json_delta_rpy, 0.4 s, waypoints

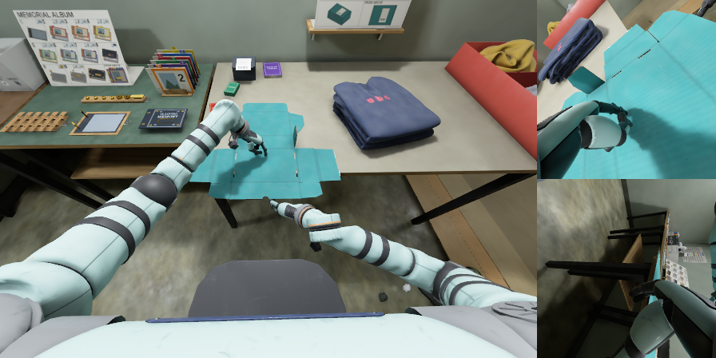R 365 -76 788, 60 -19 -78, 27 96 -2, 81, tips 13 -17 100, 18 95 101, 5 95 102. L 564 50 821, -8 20 -98, -33 92 21, 0, tips 27 -65 79, 24 -92 102, 4 -34 54. Base. Head -1 52. Camera 123 -1 1360, 52 -1 -85, -2 -100 0

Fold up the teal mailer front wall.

{"right": {"position": {"x": 28.5, "y": -0.8, "z": 59.0}, "rotation": {"roll": 2.2, "pitch": 13.2, "yaw": -0.4}, "thumb": {"thumb_x": -0.1, "thumb_y": -0.2, "thumb_z": -0.1}, "index": {"index_x": -0.3, "index_y": 0.1, "index_z": -0.5}, "middle": {"middle_x": -1.2, "middle_y": 0.4, "middle_z": -0.9}}, "left": {"position": {"x": -1.1, "y": 0.9, "z": -11.6}, "rotation": {"roll": 2.7, "pitch": 0.9, "yaw": 0.1}, "index": {"index_x": 1.6, "index_y": -2.5, "index_z": -1.6}, "middle": {"middle_x": 0.0, "middle_y": 0.0, "middle_z": -0.1}}}
